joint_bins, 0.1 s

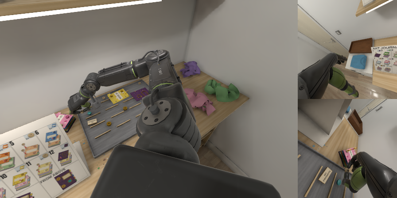R joints 59 77 -78 95 84 -33 -30, 498 -419 82, 19 -21 -96, 76 65 0, 5, tips 18 32 106, 18 61 109, 7 44 68, -10 41 60, -21 40 54. L joints 126 43 -82 87 89 -98 43, 498 221 524, 0 0 -100, -100 0 0, 96, tips 15 12 123, 21 -106 124, 4 -106 125, -13 -107 122, -28 -104 102. Torso joints 449. Base. Head -75 45. Camera 44 -80 621, 18 -69 -70, -97 -26 0

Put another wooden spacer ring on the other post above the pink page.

133 111 131 114 117 120 142 4 128 128 128 128 128 128 128 128 128 128 128 128 128 128 128 128 128 128 128 128 128 128 255 128 128 128 128 128 128 128 128 128 128 128 128 128 128 128 128 128 128 128 128 128
